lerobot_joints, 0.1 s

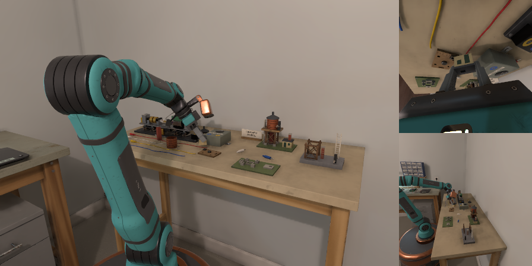R joints -33 -26 131 -34 68 83, 424 97 55, 42 -35 -84, 63 78 0, 41. Camera -340 -675 396, 67 69 -28, 71 -70 -3
{"j1.pos": -32.8, "j2.pos": -26.1, "j3.pos": 131.4, "j4.pos": -34.1, "j5.pos": 67.6, "j6.pos": 83.2, "grip.pos": 37}

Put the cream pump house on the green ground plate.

{"j1.pos": -22.0, "j2.pos": -30.9, "j3.pos": 133.4, "j4.pos": -30.5, "j5.pos": 59.7, "j6.pos": 64.1, "grip.pos": 28}
